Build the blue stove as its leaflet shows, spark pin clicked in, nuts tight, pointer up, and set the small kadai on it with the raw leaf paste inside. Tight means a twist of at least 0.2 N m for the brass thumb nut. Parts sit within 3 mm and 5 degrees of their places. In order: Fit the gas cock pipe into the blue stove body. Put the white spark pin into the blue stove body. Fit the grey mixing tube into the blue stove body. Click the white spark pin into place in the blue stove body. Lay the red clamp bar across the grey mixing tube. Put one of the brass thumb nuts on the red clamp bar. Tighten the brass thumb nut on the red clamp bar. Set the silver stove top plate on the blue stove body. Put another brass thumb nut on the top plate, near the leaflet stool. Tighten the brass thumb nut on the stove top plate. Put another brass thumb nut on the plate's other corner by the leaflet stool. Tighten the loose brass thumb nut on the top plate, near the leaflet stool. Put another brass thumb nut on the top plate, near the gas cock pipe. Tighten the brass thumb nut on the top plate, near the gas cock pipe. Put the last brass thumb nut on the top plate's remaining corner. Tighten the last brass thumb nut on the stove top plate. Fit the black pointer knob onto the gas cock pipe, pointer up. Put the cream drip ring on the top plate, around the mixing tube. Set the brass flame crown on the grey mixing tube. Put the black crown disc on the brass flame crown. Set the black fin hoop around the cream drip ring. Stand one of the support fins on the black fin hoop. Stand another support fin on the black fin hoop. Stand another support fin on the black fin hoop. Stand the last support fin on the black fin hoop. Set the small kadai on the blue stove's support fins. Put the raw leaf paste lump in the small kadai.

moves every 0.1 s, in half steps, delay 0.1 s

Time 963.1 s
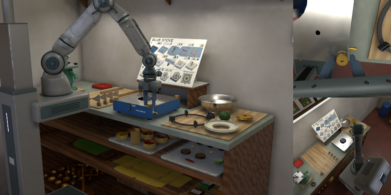C513 R504608653500600500591500459035e449481659

R500498500501386499500
R499500501503386500500
R500500500501384501500
R500500500500384500500
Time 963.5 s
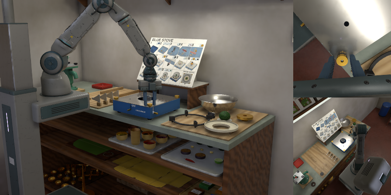C513 R504608653500600500592500540035e449480651

R501500501501392499464
R499500501503432500500
R500500500501474501500
R500500500500496500500
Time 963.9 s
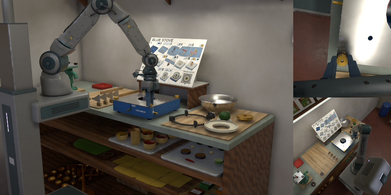C513 R504608653500600500544500590024e449481643

R500500500500508500500
R500500500500546500500
R500500500500590500500
R500500500497612500500
